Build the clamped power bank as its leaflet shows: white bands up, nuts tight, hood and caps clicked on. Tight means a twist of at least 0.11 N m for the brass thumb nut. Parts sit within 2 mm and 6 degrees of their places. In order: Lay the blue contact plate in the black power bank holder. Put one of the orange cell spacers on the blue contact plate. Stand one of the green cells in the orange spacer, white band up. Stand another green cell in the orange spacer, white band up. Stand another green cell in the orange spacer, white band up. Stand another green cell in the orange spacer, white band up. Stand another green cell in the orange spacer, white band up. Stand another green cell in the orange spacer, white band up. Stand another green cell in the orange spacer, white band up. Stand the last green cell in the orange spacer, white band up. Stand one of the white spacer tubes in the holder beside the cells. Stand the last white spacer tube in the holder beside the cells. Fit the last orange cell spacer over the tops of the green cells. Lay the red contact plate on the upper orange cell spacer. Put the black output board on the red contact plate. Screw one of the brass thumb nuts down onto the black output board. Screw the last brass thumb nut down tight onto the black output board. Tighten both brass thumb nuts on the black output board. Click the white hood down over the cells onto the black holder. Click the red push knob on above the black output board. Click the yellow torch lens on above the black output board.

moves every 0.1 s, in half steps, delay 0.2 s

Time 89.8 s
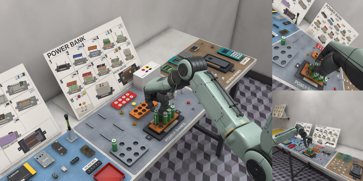C538 R515680450501600499425501566004t520539648i522570651m508554576r487552567e579638359

R500510500
R500510500
hold
hold
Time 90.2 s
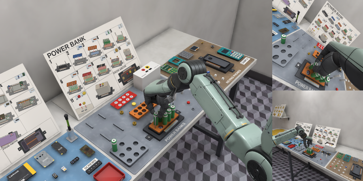C538 R515682450501600499425501566004t520539648i522570651m508554576r487552567e579638359

hold
Rt501506498i501493498
Rt499500500i500499500
Rt500499500i500501500
hold
Rt501500500i500501500
Rt501499500i500501500
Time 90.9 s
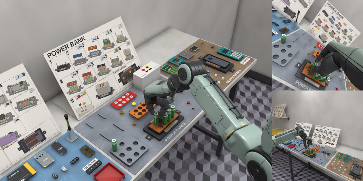C538 R515683450501600499425501566007t519537649i521572651m508554576r487552567e580638359

Rt500495500i499505500m500500501r500500501
Rt500494500i499507499m500501504r500498505
Rt500497500i499505499m500498508r500499506
Rt500501500m500496507r500499506
